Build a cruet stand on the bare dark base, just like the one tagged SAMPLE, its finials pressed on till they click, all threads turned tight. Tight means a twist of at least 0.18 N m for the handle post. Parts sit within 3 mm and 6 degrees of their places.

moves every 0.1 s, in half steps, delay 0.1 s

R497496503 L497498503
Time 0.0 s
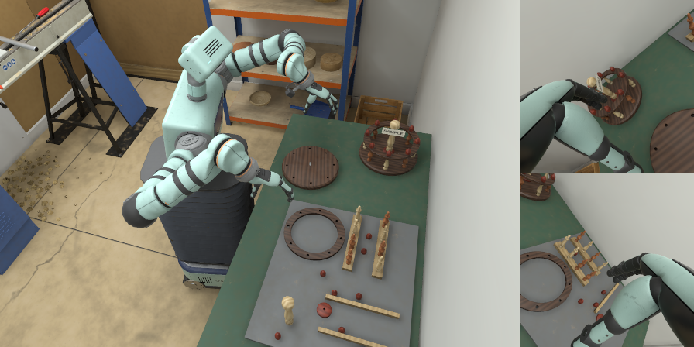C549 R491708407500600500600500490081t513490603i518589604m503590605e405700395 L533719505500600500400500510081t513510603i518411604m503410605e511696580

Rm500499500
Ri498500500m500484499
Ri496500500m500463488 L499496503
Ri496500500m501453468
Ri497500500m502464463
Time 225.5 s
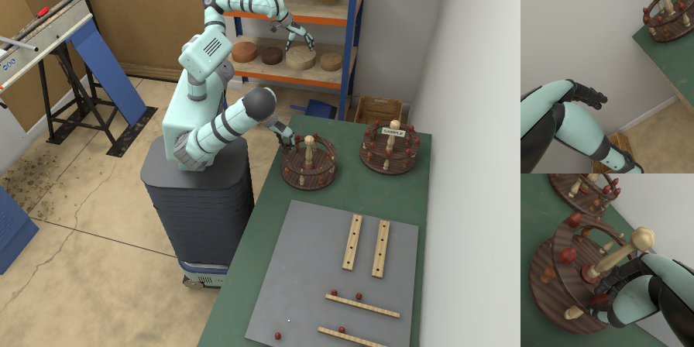C549 R503759505500600500588500453011t513527604i520550606m505551605e485670458 L522719606500600500401500510081t513510603i518411604m503410605e436686646

Ri500499499
R497500497t500504499i500499499
Rt501506499i499498499m500497499
Rt500505499m500498499
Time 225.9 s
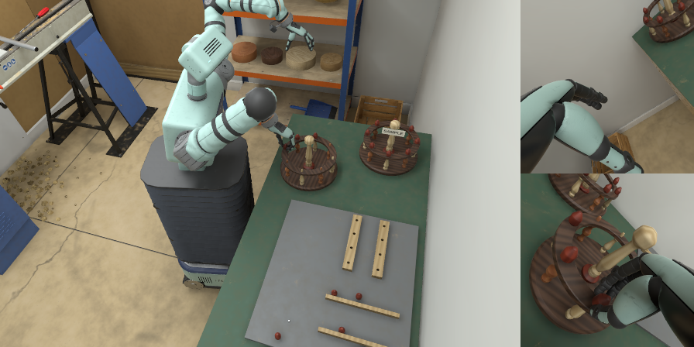C549 R503759505500600500588500453011t513527604i520550605m505551604e485670458 L522719606500600500401500510081t513510603i518411604m503410605e436686646

Rt500504499i500498500
R499498498t500501500i500499500m500499500
R499496498t500499500i500501500m500501500
Rt500498500
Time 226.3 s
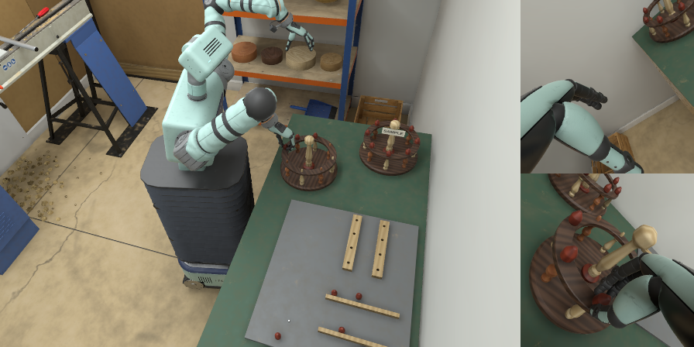C549 R503759505500600500588500453012t513526604i520550605m505551604e485670458 L522719606500600500401500510081t513510603i518411604m503410605e436686646

R497492499t500498500i500502500m500502500
R497484499t500497500i500503500m500503500e499500492
R495476498t500494500i500508500m500506500
R488476498t500495500m500506501
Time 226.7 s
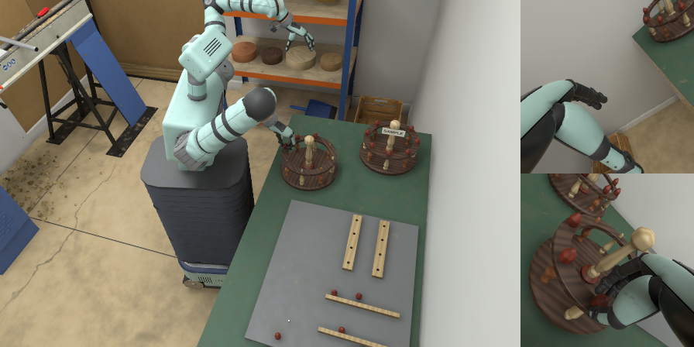C549 R503758505500600500588500453016t513524604i520552605m505553604e485670457 L522719606500600500401500510081t513510603i518411604m503410605e436686646

R480480500
R474482500
R476484499i500501500
R487496499
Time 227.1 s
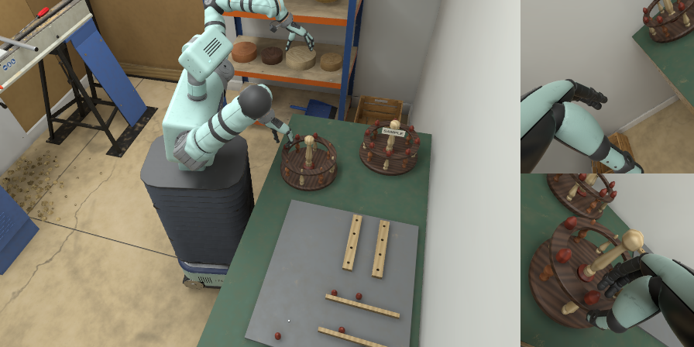C549 R499753506500600500588500453027t513519604i520559605m505559605e481665457 L522719606500600500401500510081t513510603i518411604m503410605e436686646

R493508499m500501500
R497516499
R499518498e504504516
R498522496i500502501e503500516
